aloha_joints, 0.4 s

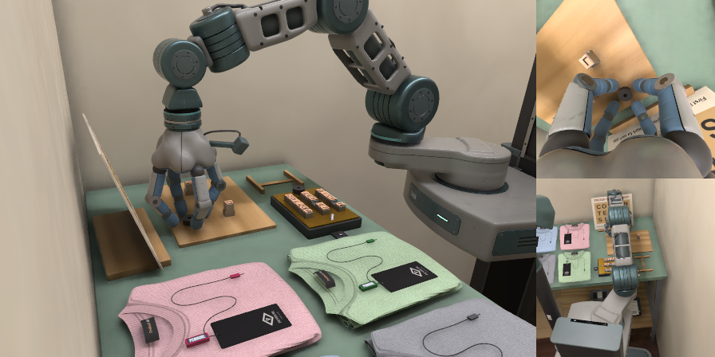R joints 21 -37 40 76 0 65 -9, 666 63 30, 0 0 -100, 91 42 0, 38, tips 0 -29 157, 29 0 157, 0 29 157, -29 0 158. Torso joints 542. Base. Camera 650 702 353, -18 -91 -37, -98 19 2
[0.374, -0.641, 0.692, 1.327, 0.003, 1.127, -0.165, 0.24, 0.000, -0.029, 0.157, 0.029, 0.000, 0.157, 0.000, 0.029, 0.157, -0.029, 0.000, 0.158, 0.542, 0.000, 0.000, 0.000]

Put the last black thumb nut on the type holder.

[0.379, -0.646, 0.695, 1.331, 0.001, 1.120, -0.162, 0.23, 0.000, -0.026, 0.157, 0.026, 0.000, 0.157, 0.000, 0.026, 0.157, -0.026, 0.000, 0.158, 0.542, 0.000, 0.000, 0.000]
